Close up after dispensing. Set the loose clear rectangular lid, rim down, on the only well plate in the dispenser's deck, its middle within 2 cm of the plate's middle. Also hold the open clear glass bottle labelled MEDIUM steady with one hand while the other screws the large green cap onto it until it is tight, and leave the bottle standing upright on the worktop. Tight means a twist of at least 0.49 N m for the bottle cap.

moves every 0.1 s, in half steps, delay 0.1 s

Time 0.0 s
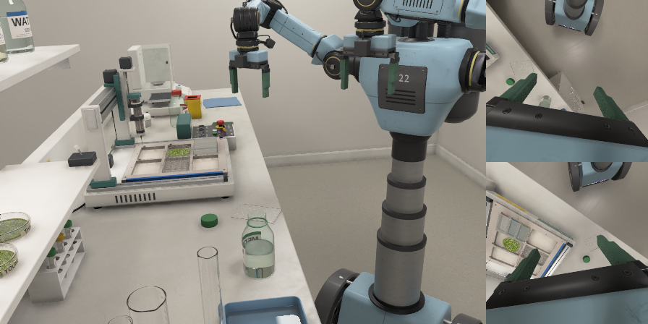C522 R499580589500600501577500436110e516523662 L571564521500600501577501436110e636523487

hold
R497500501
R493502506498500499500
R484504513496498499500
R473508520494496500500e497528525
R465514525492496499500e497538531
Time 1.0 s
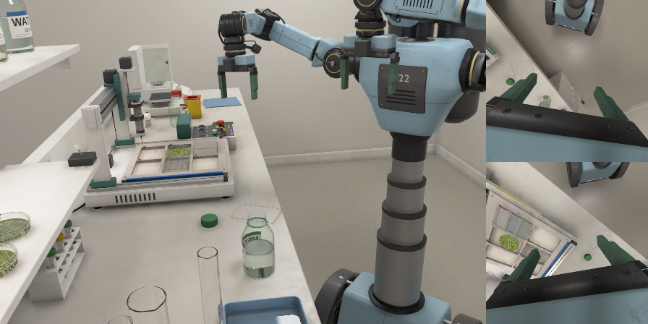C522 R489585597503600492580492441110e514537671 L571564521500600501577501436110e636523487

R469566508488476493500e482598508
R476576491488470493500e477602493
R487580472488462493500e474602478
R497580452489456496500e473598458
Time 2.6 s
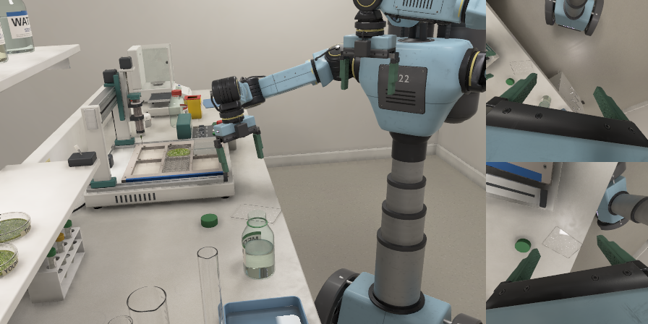C522 R493623553517598492583490555110e498587628 L571564521500600501577501436110e636523487

hold
R500500500
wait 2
R500508500e499508502 L500508500e500508500
R500524500e499522502 L500522500e500522500
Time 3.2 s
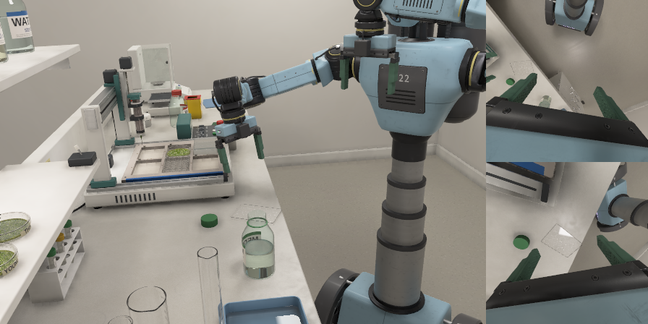C522 R493623552516598493581491557110e498586627 L571564521500600501577501436110e636523487

R500534500e500536500 L500534500e500534500
R500534500e500536500 L500534500e500536500
R500524500e500524500 L500524500e500524500
hold
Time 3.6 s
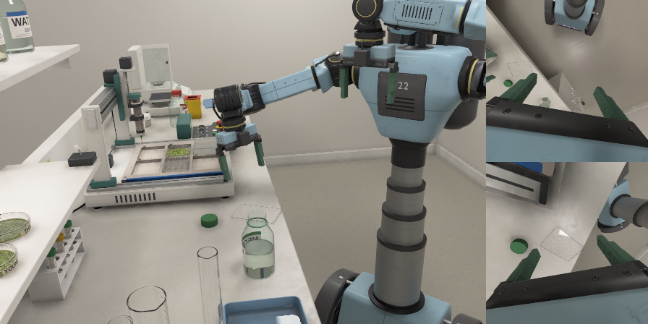C522 R493629552517598493581490557110e498593627 L571570521500600501577501436110e636530487

R500500500
hold
hold
R510502480499494502492
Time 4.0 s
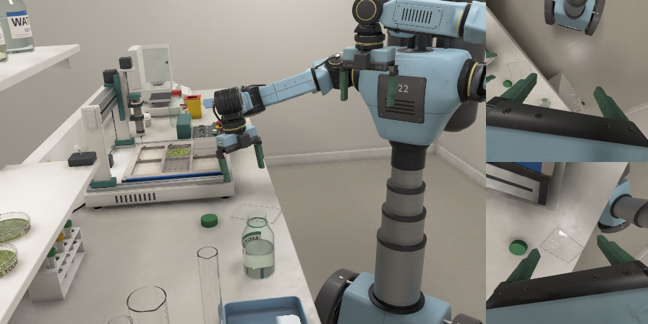C522 R493630552516598493581491557110e498594627 L571571521500600501577501436110e636531487

R518504458498484506500
R524506441500462513500
R527512433501442520500
R521528444502436522500
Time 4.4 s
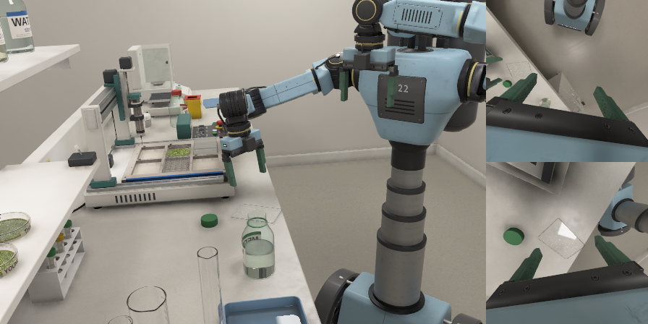C522 R497631544513599495572494569102e499595619 L571571521500600501577501436110e636531487

R512542462503442520500
R505542481501462513500
R503536493500482504500
R501522498
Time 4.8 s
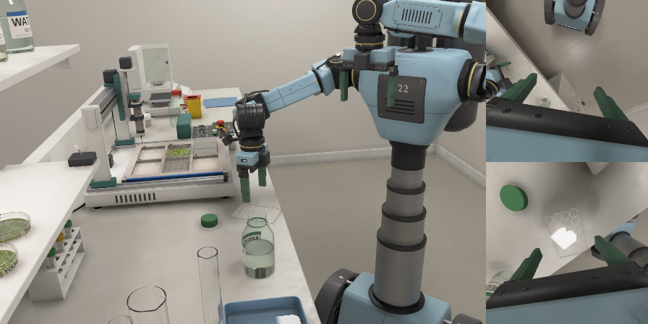C522 R500639535501600499539500592102e501596609 L571571521500600501577501436110e636531487

hold
R500500500500500500500
hold
R500502500500500500497
R499516502
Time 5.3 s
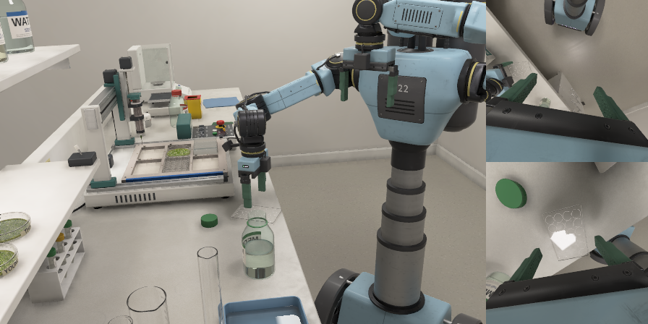C522 R500641535500600500537500593102e501597609 L571571521500600501577501436110e636531487

R501532503499500502497
R501544503
R502548501500498500497
R502542501
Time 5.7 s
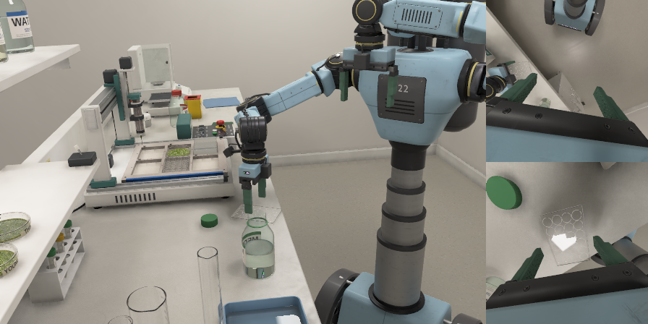C522 R500647535500600499537501593097e502600610 L571571521500600501577501436110e636531487

R500530500
R499516502
hold
R500500500
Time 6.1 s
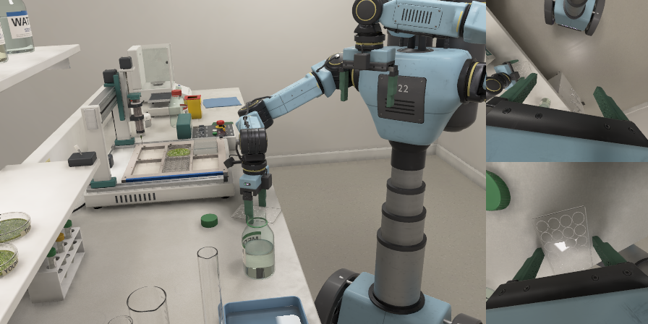C522 R500654536500600500536500593094e503602610 L571571521500600501577501436110e636531487

R500500500500500500497
hold
R500500500500500500497
hold
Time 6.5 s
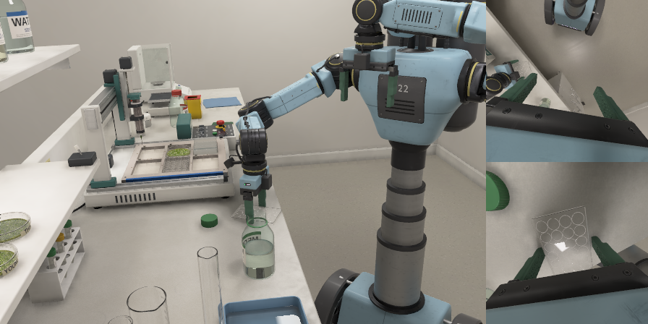C522 R500655536500600500536500593091e503602610 L571571521500600501577501436110e636531487

R500498500500500500497
hold
R500500500500500500497
hold
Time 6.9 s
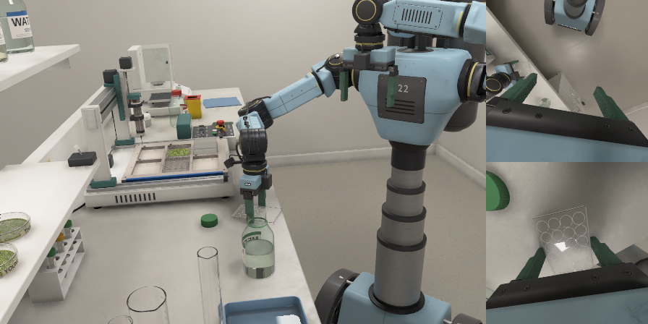C522 R500654536500600500536500593086e503602610 L571571521500600501577501436110e636531487

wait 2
R500478500
R500450500
R500422500500502500500
R500404500502506501500
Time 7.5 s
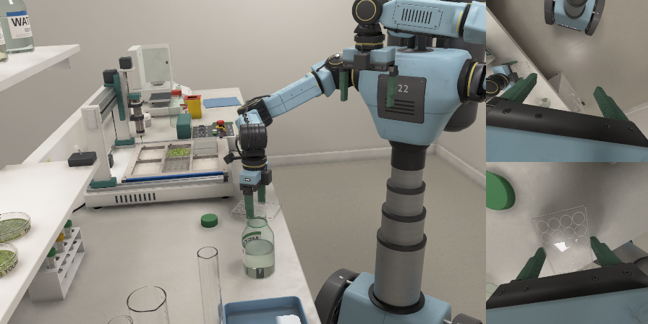C522 R500649536500600500536500593086e502600610 L571571521500600501577501436110e636531487

R497390503500514500500e481438493
R492386510500522500500e474410505
R468400533500536500500e474408529
R441424555501546498500e481438551
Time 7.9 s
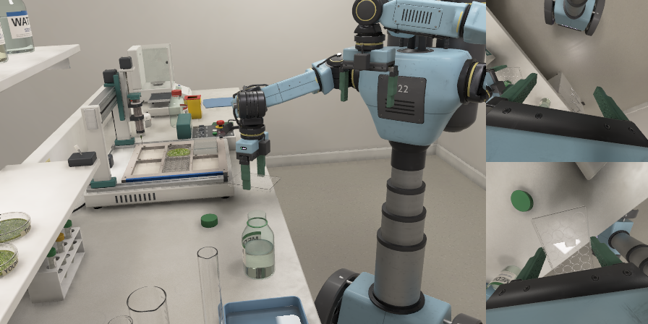C522 R499626536499600500545501589086e498587609 L571572521500600501577501436110e636531487

R422458571501548498500e487468563
R413486579500544500500
R410498582500542500500
R410500582500540500500
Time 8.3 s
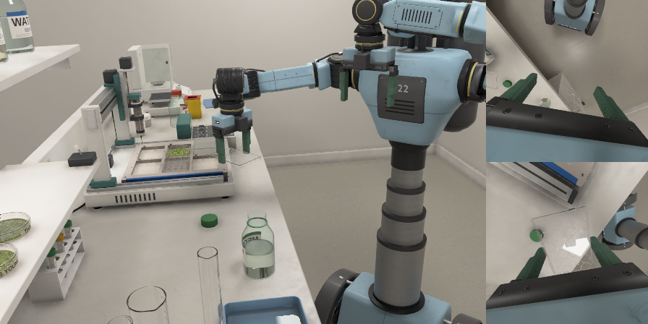C522 R484616551500600500573500568086e495578623 L571571521500600501577501436110e636531487

R409502583500542500500
R409506583500542500500
R412510582500540500500
R412514580500540500500
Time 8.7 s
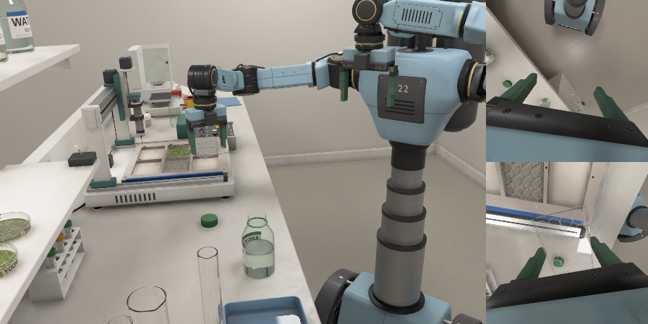C522 R464616570500600500591500542086e496577635 L571571521500600501577501436110e636531487

R410518582500536500500
R413520579500530500500
R425526568502522501500
R439534554501514503500
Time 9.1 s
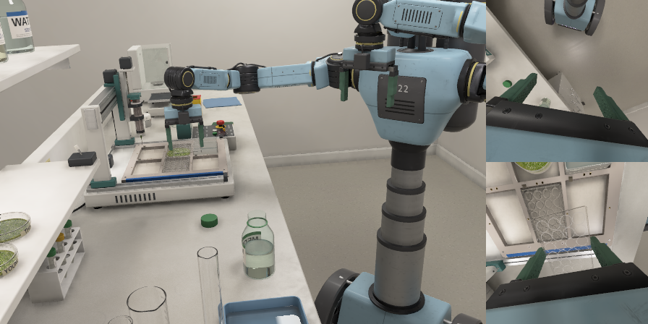C522 R445620588500600500599500516086e496577640 L571571521500600501577501436110e636531487

R463538531499508502500
R484534513e499502502
R496518500
R500504500
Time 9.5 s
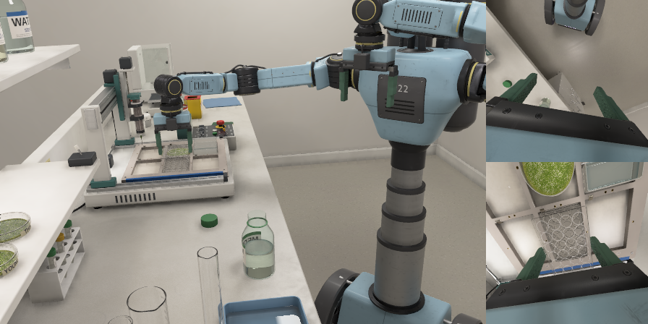C522 R437627596500600500600500509086e496578640 L571571521500600501577501436110e636531487

hold
hold
R497514501
R497528501
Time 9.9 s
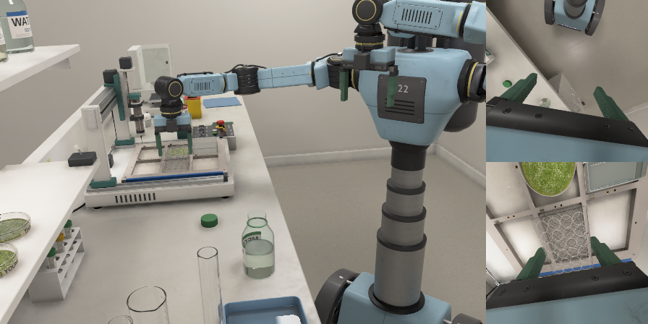C522 R437628596500600500600500509086e497578640 L571571521500600501577501436110e636531487

R499528502
R500522500
R500518500
R500516500
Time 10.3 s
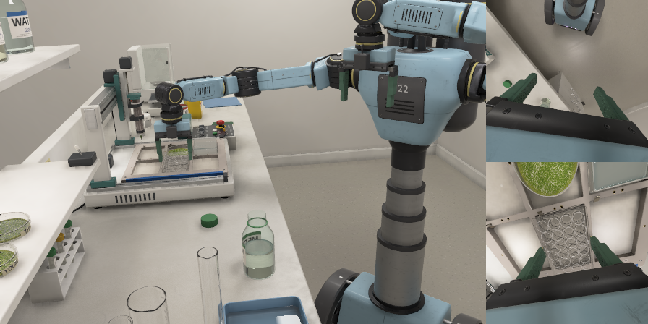C522 R436633597500600500600500509086e497580640 L571571521500600501577501436110e636531487

R500510500
hold
hold
R500502500
R500506500501502498511
